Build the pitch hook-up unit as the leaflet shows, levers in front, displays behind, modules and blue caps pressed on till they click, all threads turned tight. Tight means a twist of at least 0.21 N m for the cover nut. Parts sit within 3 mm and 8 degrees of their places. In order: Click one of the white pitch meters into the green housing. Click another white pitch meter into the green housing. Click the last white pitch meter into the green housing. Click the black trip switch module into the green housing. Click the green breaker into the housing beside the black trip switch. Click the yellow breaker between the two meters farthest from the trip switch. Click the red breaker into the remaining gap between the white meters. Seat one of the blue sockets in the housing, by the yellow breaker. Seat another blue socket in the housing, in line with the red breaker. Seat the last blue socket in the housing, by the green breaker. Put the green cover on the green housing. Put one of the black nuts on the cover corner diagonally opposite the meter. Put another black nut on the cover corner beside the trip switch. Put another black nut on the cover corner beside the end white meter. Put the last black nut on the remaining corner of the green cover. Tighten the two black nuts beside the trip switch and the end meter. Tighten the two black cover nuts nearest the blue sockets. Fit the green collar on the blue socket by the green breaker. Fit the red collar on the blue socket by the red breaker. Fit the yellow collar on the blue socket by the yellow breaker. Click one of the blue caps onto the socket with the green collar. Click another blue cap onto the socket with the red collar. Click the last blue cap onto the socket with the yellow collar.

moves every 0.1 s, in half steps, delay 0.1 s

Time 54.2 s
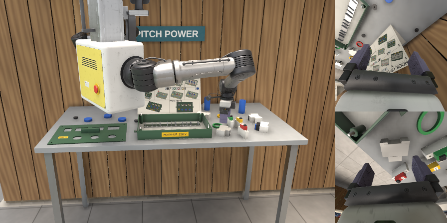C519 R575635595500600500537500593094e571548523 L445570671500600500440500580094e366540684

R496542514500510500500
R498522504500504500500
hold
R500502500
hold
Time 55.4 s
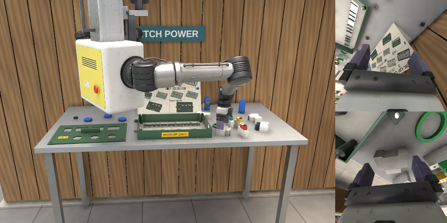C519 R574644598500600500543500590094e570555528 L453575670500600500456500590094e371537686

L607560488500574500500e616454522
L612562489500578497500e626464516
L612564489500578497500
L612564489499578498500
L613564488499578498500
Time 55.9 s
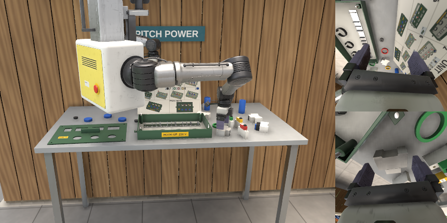C519 R574644598500600500543500590094e570555528 L480591668499600500520500598094e401527691

L613564488500578497500e625518496
L610564488502576499500e622524489
L612562489502576499500e619532483
L612562489500578497500e612544478
L613562488500578497500e607548472
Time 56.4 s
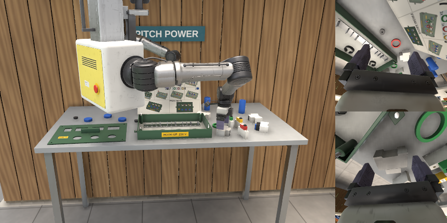C519 R574643598500600500543500590094e570555528 L509607665499600500577501563094e433533689

L613564488499578498500e608554463
L613564488500576500500
L612564489502576499500
L609564489500576497500
L604564490500574497500
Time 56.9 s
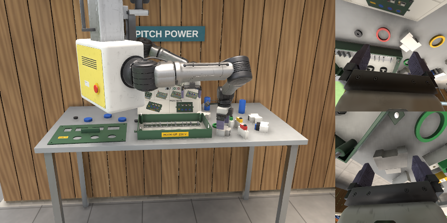C519 R574643598500600500543500590094e570555528 L540625661499600500600501493094e465551676

L589566490500562497500e576564432
L569568491502548499500
L540560498502528499500
L517552501502512499500
L505532503
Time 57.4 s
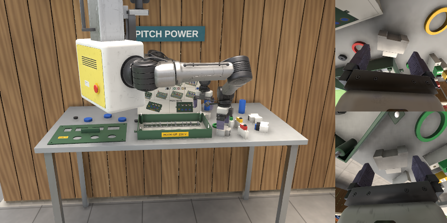C519 R574643598500600500543500590094e570555528 L555640660499600500591500458094e478565663

L501516502
L503504500
hold
L500500500
hold
hold
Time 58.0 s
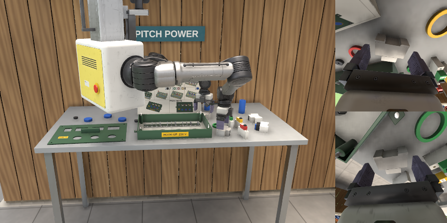C519 R574643598500600500543500590094e570555528 L555643660500600500591500458094e479568662

hold
L500488500
L500474500500498500500
L498460501500486500500
L494456502500472500460
L488464502500454500460e490466516
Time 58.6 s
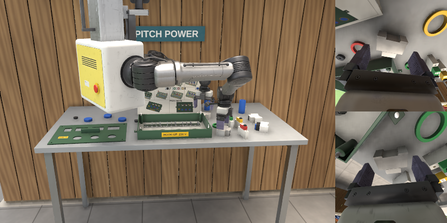C519 R574643598500600500543500590094e570555528 L555637660500600500593500464094e478565663

L487474500498438501460e492468512
L484486500498426501500
L486492502500422500500
L486498502500426500465
L487500500500434500500
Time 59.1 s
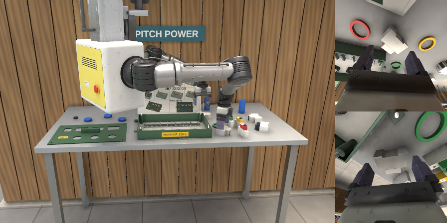C519 R574643598500600500543500590094e570555528 L552632660500600500598500522073e475559667

L490506501500450500500e494490505
L493510501500468500500
L497510500498484501500
L500508500
hold
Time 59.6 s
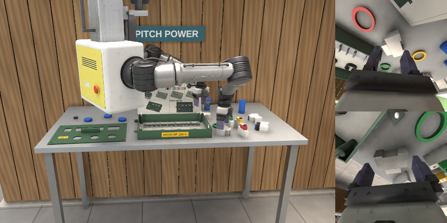C519 R574643598500600500543500590094e570555528 L550634660500600500585500553051e474558668

hold
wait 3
L500498500500508500500
L503498500500518500540
L507496499500536500540
L512498498500554500540
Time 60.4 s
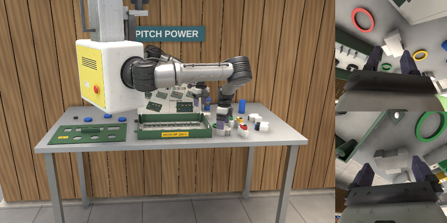C519 R574643598500600500543500590094e570555528 L550634660500600500588500548051e474558668

L514498498502568499540
L516500500502576499540e511506488
L516502500500578500532e515506484
L516508500500574500500
L513522500500560500500
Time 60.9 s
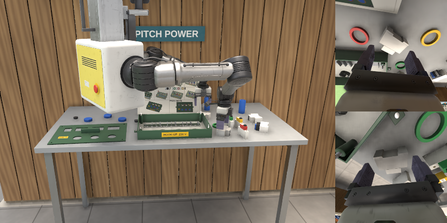C519 R574643598500600500543500590094e570555528 L553634660500600500600500490080e477560665

L507532499500546500500
L504538499500526500500
L503538500500510500500
L501526502
L500514500
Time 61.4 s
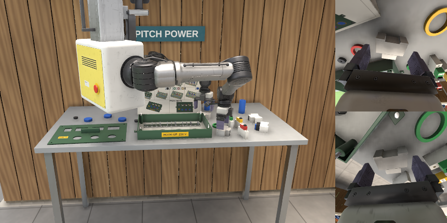C519 R574643598500600500543500590094e570555528 L556642660500600500590500457094e479568661

L500504500
hold
hold
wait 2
L500486500
L500472500500498500500
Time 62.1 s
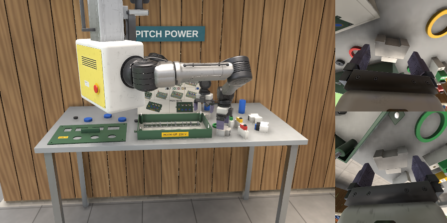C519 R574643598500600500543500590094e570555528 L555643660500600500590500457094e479568662

L498458501500486500500e492468512
L493456501500470500460e490462516
L488462502500448500460e489466518
L486476499500432500460e489472515
L484486500500422500500
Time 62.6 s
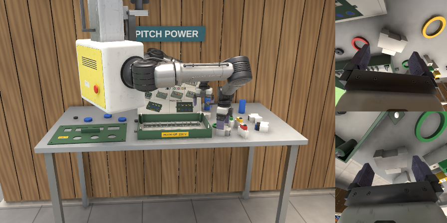C519 R574643598500600500543500590094e570555528 L554634660500600500599500483093e477560665

L484494500500418500462
L484496500500420500500
L486500499500426500500e494486508
L489506499500442500500
L492510499500462500500
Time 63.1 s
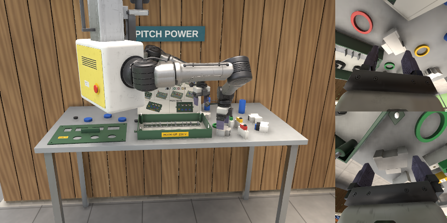C519 R574644598500600500543500590094e570555528 L550633660500600501587499549051e474557668

L496510501500480500500
L497510500
hold
L502502499
hold
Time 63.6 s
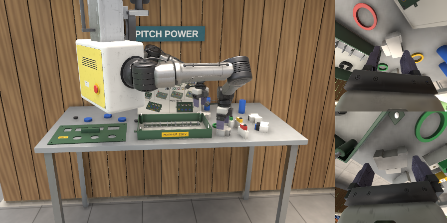C519 R574643598500600500543500590094e570555528 L549635660500600501580499560051e474558668

hold
hold
L507496499500490500500
L516494497500478500500
L533490493498460501500
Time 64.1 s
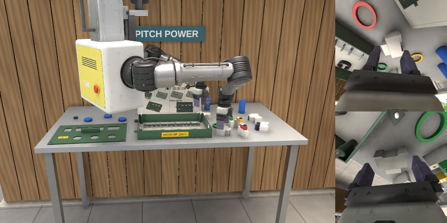C519 R574644598500600500543500590094e570555528 L550634660500600501577499563051e474558668

L543490489498446501500
L545496488500444500500e539512456
L536506490500454500500e532514460
L520510496500474500500e518510474
L509510498500490500500
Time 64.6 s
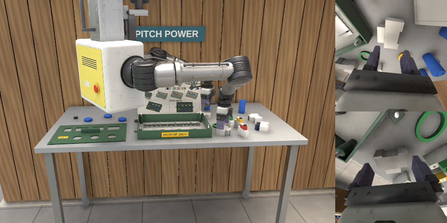C519 R574643598500600500543500590094e570555528 L560634658500600500545500589051e482561659

L501506502
hold
hold
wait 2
L497500503
L490500503
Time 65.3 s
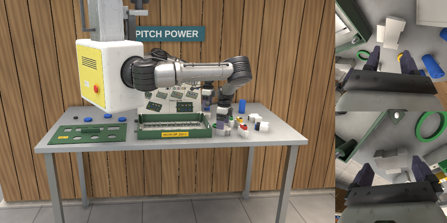C519 R574643598500600500543500590094e570555528 L560635658500600500543500590051e483562657

L480500507
L471502512
L466502516
L465504514
L471512509
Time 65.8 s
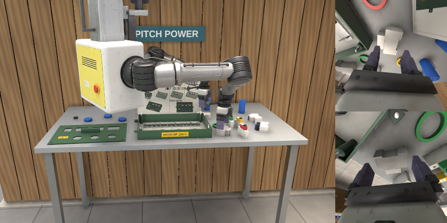C519 R574643598500600500543500590094e570555528 L554635660500600500543500590051e479560663

L480524507
L487532503500500500500
L494536502
L500530500
L502520499e505508493
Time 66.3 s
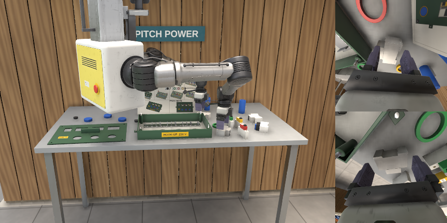C519 R574643598500600500543500590094e570555528 L550642662500600500544500590051e475562667

L502508499
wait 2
L500500500500500500460
L500500500500500500460
L500500500500500500460
hold
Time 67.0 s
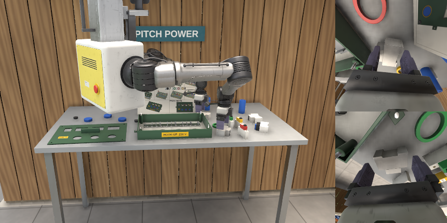C519 R574643598500600500543500590094e570555528 L550644661500600500544500590046e476563666

L500500500500500500460
L500500500500500500467
hold
hold
hold
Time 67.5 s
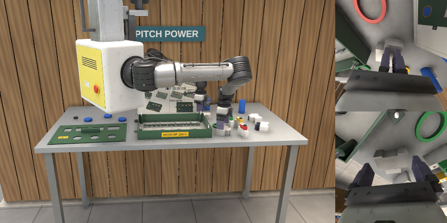C519 R574643598500600500543500590094e570555528 L550644661500600500544500590007e476563666

hold
hold
hold
R500506500
R500512500500502500500
R500524500
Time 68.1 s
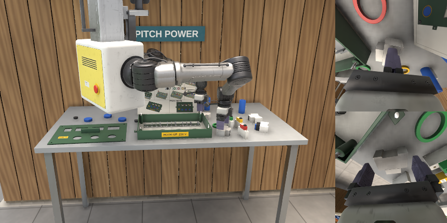C519 R574645598500600500544500590094e570556529 L550644661500600500544500590000e476563666

R500532503
R498536501e496516511
R500536500
R502526499
R500518500 L500500500
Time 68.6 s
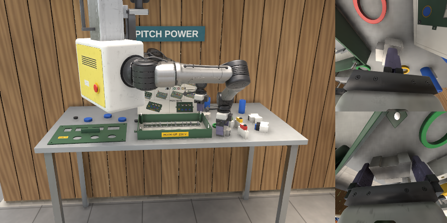C519 R574652598500600500544500590094e570559531 L550644661500600500544500590000e476563665

R500506500
hold
hold
R500500500500502500460
R500500500500502500460
R500500500500500500460
